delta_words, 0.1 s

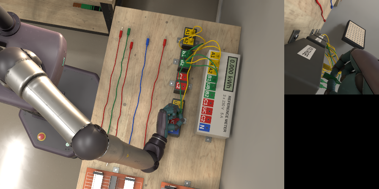R 133 1337 205, 89 17 43, -43 -3 90, 0, tips 18 37 105, 19 56 107, 6 45 63, -10 43 56, -22 42 50. Base. Camera 1435, -1 98 20, 100 2 0

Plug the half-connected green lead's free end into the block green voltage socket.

R down 3 tipaway 0t504523486i506476479m500500500r500500500l501499501 B500500500
